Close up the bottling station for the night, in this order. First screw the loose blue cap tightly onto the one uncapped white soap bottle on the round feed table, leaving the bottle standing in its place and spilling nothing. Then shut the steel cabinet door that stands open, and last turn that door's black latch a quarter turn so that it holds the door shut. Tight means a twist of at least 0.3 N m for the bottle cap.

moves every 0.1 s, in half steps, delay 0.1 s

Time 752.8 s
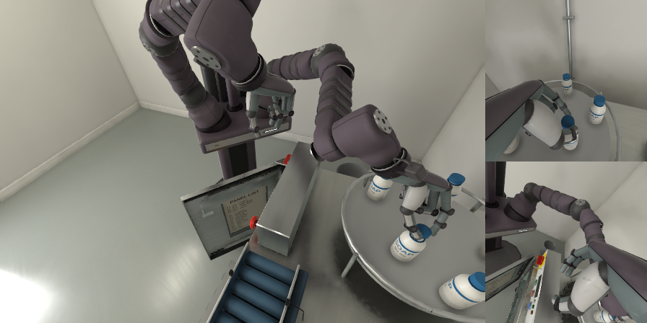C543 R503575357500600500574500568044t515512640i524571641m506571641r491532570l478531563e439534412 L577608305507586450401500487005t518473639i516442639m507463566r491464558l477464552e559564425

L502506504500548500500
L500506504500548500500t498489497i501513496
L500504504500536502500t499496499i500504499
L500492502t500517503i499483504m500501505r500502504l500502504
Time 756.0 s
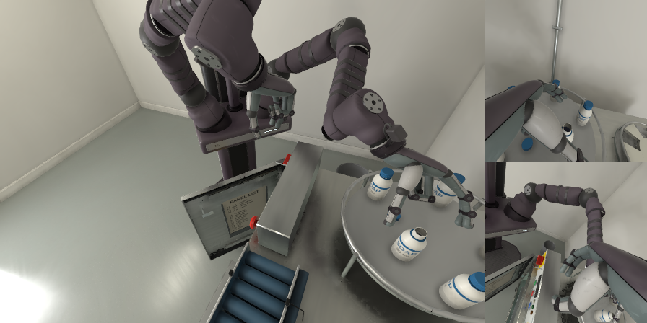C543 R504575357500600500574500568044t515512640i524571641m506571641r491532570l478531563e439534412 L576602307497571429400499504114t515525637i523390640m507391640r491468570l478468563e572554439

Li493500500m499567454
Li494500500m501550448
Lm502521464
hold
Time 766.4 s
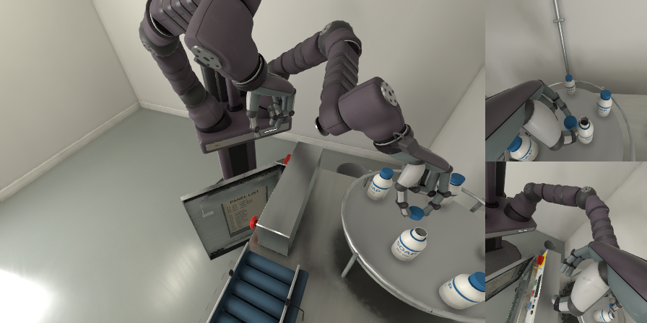C543 R504575357500600500574500568044t515512640i524571641m506571641r491532570l478531563e439534412 L577603314501590457400500497011t515477640i515440641m507463566r491464558l477465552e561554432

hold
hold
L502500496
L503502486
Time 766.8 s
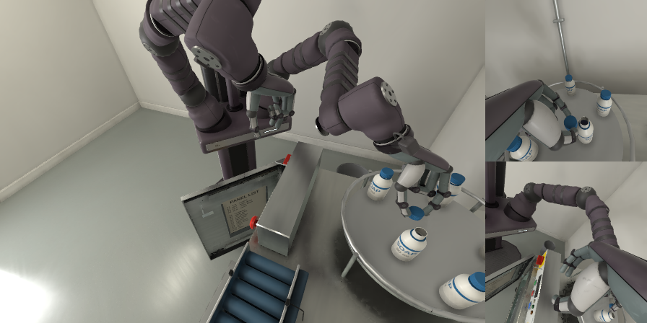C543 R504575357500600500574500568044t515512640i524571641m506571641r491532570l478531563e439534412 L577603314501590457400500497011t515477640i515440641m507463566r491464558l477465552e561554432

L503506472t502492498
L502510462
L501516466
L501520474
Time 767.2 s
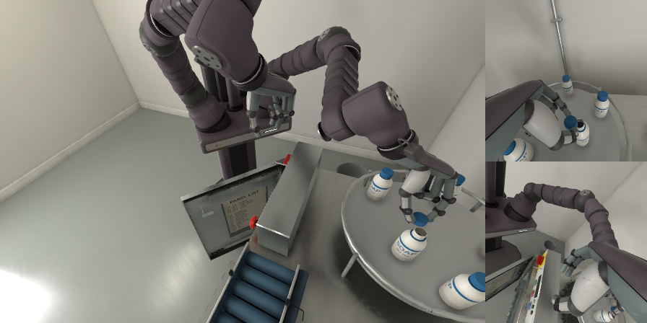C543 R504575357500600500574500568044t515512640i524571641m506571641r491532570l478531563e439534412 L577605309501591458400500498011t516477639i515440641m507463566r491464558l477465552e558559427

L501520486e494532481
L501516494
L500512500
L500508502500502500500
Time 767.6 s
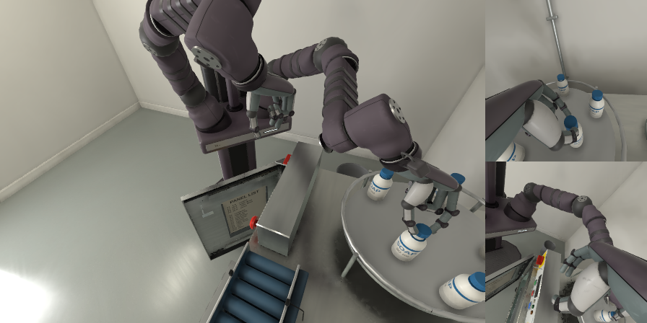C543 R503575357500600500574500568044t515512640i524571641m506571641r491532570l478531563e439534412 L578608306501591458400500497011t516477639i515440641m507463566r491464558l477465552e557562425

L500504504500516500500
L502502504500530500500
L504500504500542500500t499493499i500509497
L504500504500546500500
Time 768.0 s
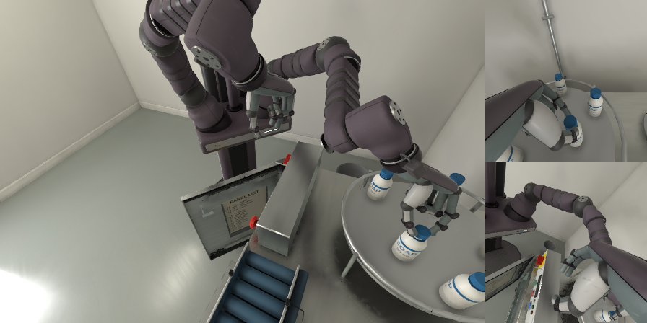C543 R503575357500600500574500568044t515512640i524571641m506571641r491532570l478531563e439534412 L578609306497591458400500507011t517477639i515440641m507463566r491464558l477465552e562561428

L504500502498548500500
L504500502498546500500t499494499i501506498
L502498502500534500500t500498500i501502500
L500496502t500501500i500499500
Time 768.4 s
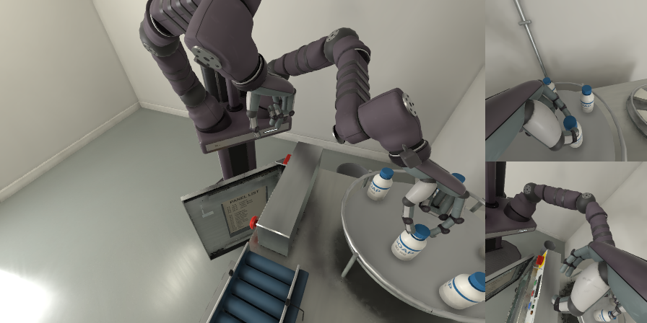C543 R504575357500600500574500568044t515512640i524571641m506571641r491532570l478531563e439534412 L578609306487591459405500531011t517478640i515441640m507463566r491464558l477465552e567558433

Lt500503500i500496500
L498496502t500505500i500495500
L498492502t499516500i500482500m500502506r500502505l501502504
L500486502498500500500t499515500m500502509r500502506l501503507
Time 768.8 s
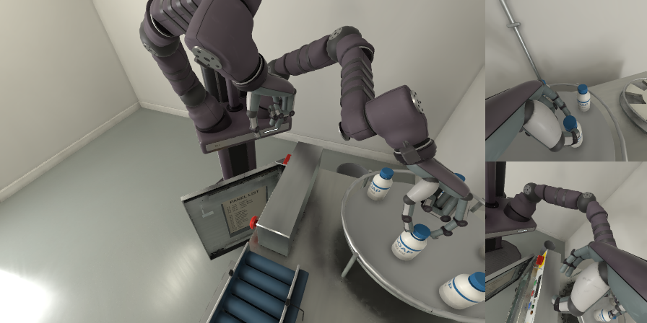C543 R504575357500600500574500568044t515512640i524571641m506571641r491532570l478531563e439534412 L578609306484591461408500538018t517482640i515435641m507463566r491464558l477465553e569558434

L498480504494494503500m500502509r500502506l501503507
L499476506488488503500t499503500m500500507r500501506l500501505
L497476508479480506500r500502506l500500503e510484517
L497476510471472507500m500500503l500500502e512482523
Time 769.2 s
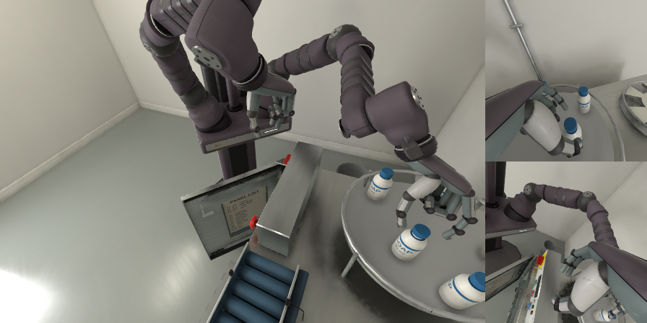C543 R504575357500600500574500568044t515512640i524571641m506571641r491532570l478531563e439534412 L578606306485589457406500535038t515496640i515421641m507465578r491467566l478468561e569556436

L497480510467466507500
L495484511467464509500m500500501r500500501
L495488509471470507500
L495492509477478506500
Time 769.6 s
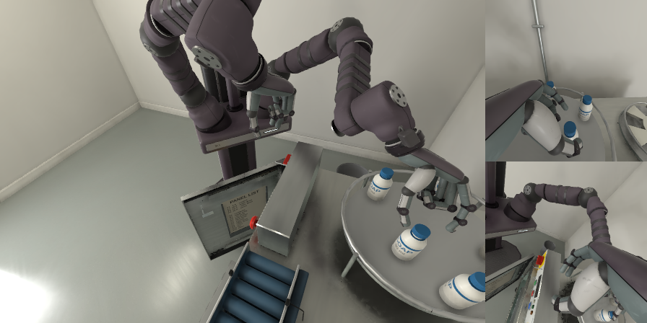C543 R504575357500600500574500568044t515512640i524571641m506571641r491532570l478531563e439534412 L578603306490580441402501519038t515496640i515420641m507465580r491468569l478468562e570553439

L499494506
L498496504
hold
hold
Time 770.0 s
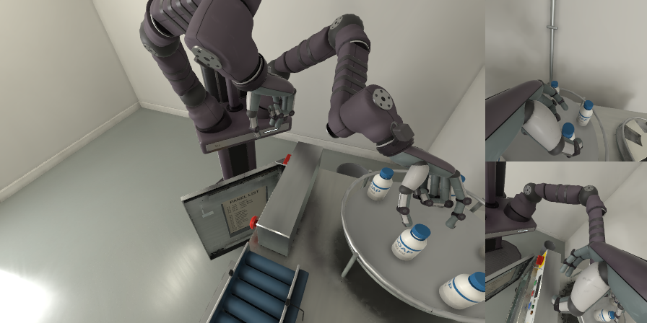C543 R504575357500600500574500568044t515512640i524571641m506571641r491532570l478531563e439534412 L578601307494574432400500509038t515496640i515420641m507465580r491468570l478468562e571552440

hold
Lt500501500i501499500m500500501
Lt500507501i502491501m499498513
Lt500517501i505481501m498488537
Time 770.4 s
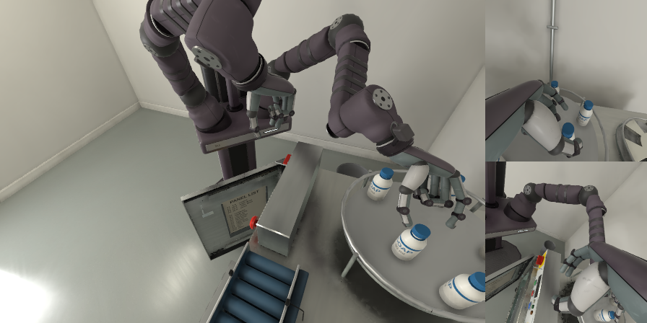C543 R504575357500600500574500568044t515512640i524571641m506571641r491532570l478531563e439534412 L578601307494574433400500509039t515496640i515420641m507465581r491468570l478468562e571552440

Lt500522499i507476500m499448555
Lt500520497i507480499m500437543
Lt500512497m502450519
Lm501472502
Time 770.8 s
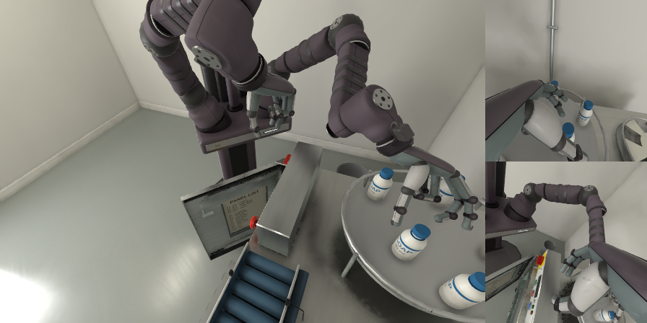C543 R504575357500600500574500568044t515512640i524571641m506571641r491532570l478531563e439534412 L578601307494574433400500509105t515521639i523393641m505410640r491468570l478468562e571552440

Lm501486500
hold
Lt500489502i500512500m500513500
L498500502498498500500m500512500
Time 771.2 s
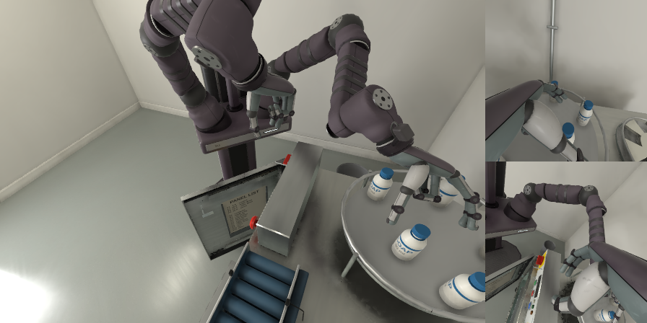C543 R504575357500600500574500568044t515512640i524571641m506571641r491532570l478531563e439534412 L578602307494574433400500509114t515524637i524391641m506391640r491468570l478468562e571552440

L498502502494496499500t500484501i500511499m500512500
L498504504492494499500t500487500i500511499m500512500
L498504504488492499500t500488500i500512500m500512500
L499504506486492501500t500488500i500513500m500512500
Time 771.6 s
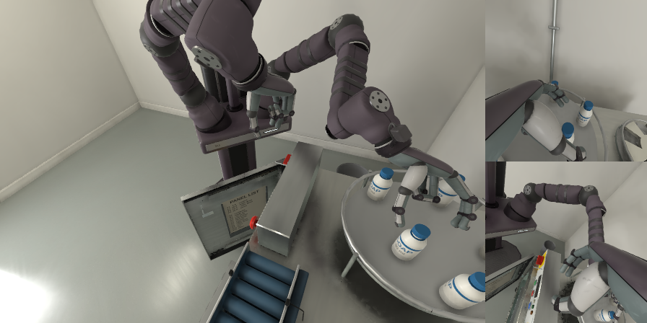C543 R504575357500600500574500568044t515512640i524571641m506571641r491532570l478531563e439534412 L578602307495572430400500507080t515504640i524409640m506411640r491468570l478468562e571552440

L499506506486492501500t500495500i500511500m500505500
L499506506486492499500t500496500i500505500m500505500
L498506504486492499500i500503500m500503500
L498508504486490499500t500498500m500503500
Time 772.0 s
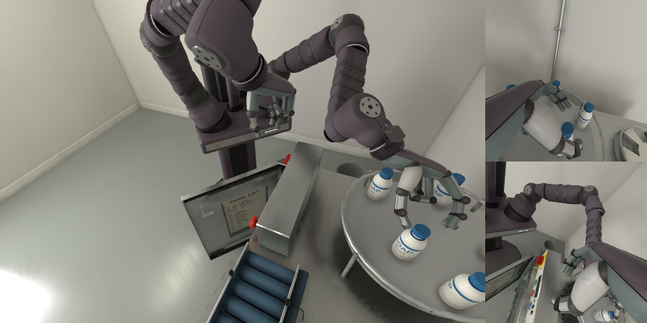C543 R504575357500600500574500568044t515512640i524571641m506571641r491532570l478531563e439534412 L578603307498566425400500503062t515497640i524421640m506419640r491468570l478468562e571552441

L498508504486490499500t500496500i499504500m500503499r500500499e511518493
L498510504488490499500t500499500i500501500m500501500r501500500e523532492
L496510504488492499500t500495500i500503500m500503500r500500499l500500499e537552488
L496508504486492499500t500502500i500498500m500499501r500500501l500500501e549574487
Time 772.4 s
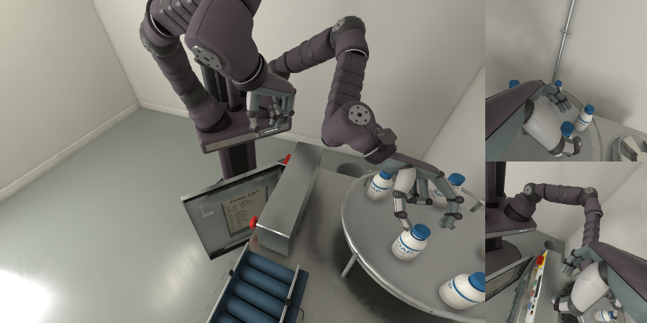C543 R504575357500600500574500568044t515512640i524571641m506571641r491532570l478531563e439534412 L578604307503560420400501497055t515493640i524423640m506422640r491468569l478468562e574556440

L498508504486492499500t500502500l500500501e553588487
L500506504484492502500m500498500e549592487
L502510504486492501500e539586486
L500516504488492501500e529578487
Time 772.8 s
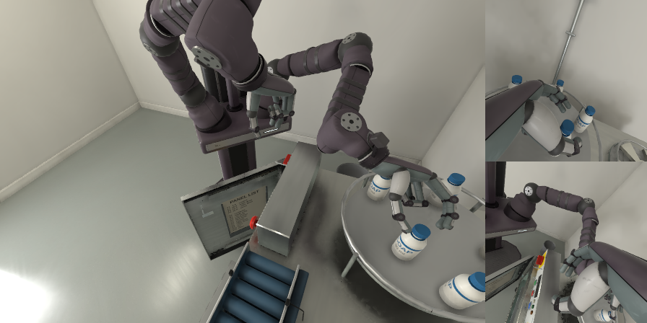C543 R504575357500600500574500568044t515512640i524571641m506571641r491532570l478531563e439534412 L578606307507555416400501493058t515494640i523422640m506422641r491468570l478468563e581566438

L500526504e521568488
L500536504e515560490
L498542502e511556491
L498544502e509550493
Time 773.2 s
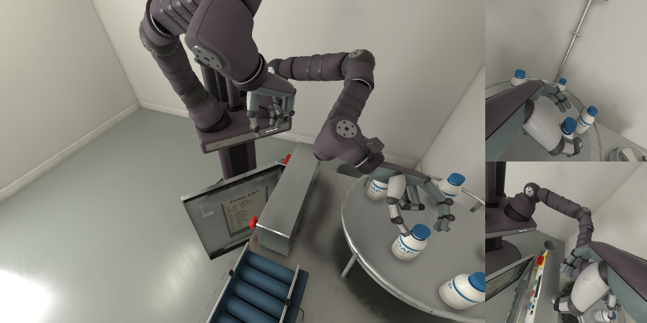C543 R504575357500600500574500568044t515512640i524571641m506571641r491532570l478531563e439534412 L578610307509550414401500489058t515494640i523421640m506421640r491468570l478468563e586580436

L498542502e507546493
L498538502e505542493
L498530502e504532496
L498520502e502524496
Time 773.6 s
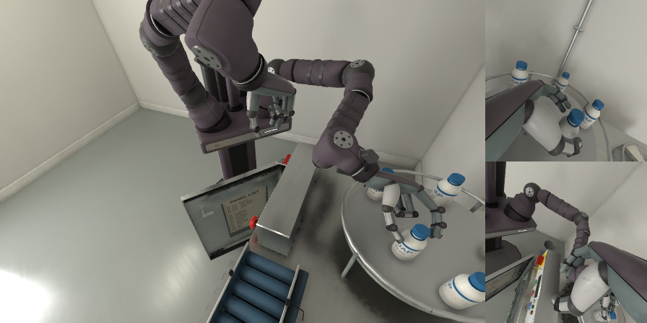C543 R504575357500600500574500568044t515512640i524571641m506571641r491532570l478531563e439534412 L578617307509550414401500489058t515494640i523421640m506421640r491468570l478468563e587587436

L498512502
hold
hold
hold
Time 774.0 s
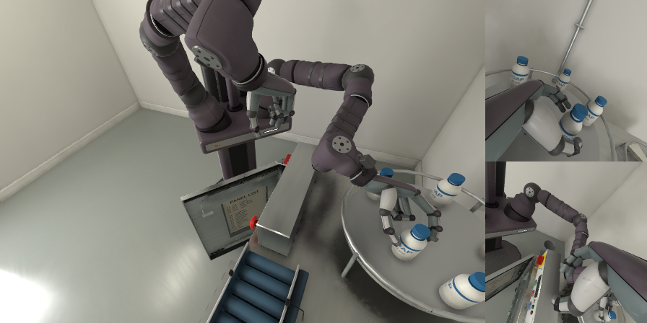C543 R504575357500600500574500568044t515512640i524571641m506571641r491532570l478531563e439534412 L578620307509550414401500489058t515494640i523421640m506421640r491468570l478468563e587588435

Lt500495500i500504500m500505500
hold
Li500505500m500505500
Li500504500m500505500
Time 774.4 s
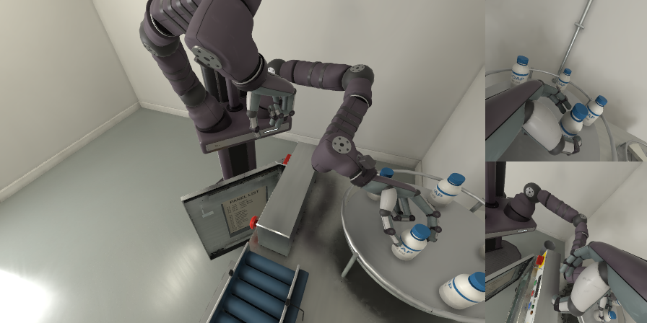C543 R504575357500600500574500568044t515512640i524571641m506571641r491532570l478531563e439534412 L578620307509550414401500489050t515490640i523425640m506426640r491468570l478468563e587589435

Lt500499500i500504500m500505500
Lt500504500i500504500m500505500
Lt500504500i500504500m500505500
Li500504500m500505500
